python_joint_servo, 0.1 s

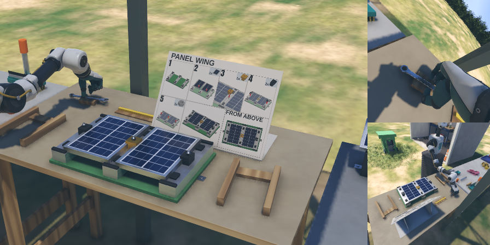R joints 47 18 57 15 -67 -5, 659 -396 30, 0 0 -100, 100 -9 0, 15, tips 17 26 106, 17 68 108, 7 44 74, -10 40 66, -21 39 60. Torso joints 340. Base. Camera -926 -1090 811, 87 17 -47, 20 -98 2
arm.servo_j([0.827, 0.306, 1.002, 0.270, -1.162, -0.084])
arm.gripper.move(0.015)
arm.move_thumb(0.017, 0.026, 0.106)
arm.move_index(0.017, 0.068, 0.108)
arm.move_middle(0.007, 0.044, 0.074)
arm.move_ring(-0.010, 0.040, 0.066)
arm.move_little(-0.021, 0.039, 0.060)
torso.move(0.340)
base.move(0.000, 0.000, 0.000)

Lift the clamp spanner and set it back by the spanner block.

arm.servo_j([0.843, 0.300, 0.957, 0.266, -1.135, -0.094])
arm.move_thumb(0.017, 0.025, 0.106)
arm.move_index(0.017, 0.068, 0.107)
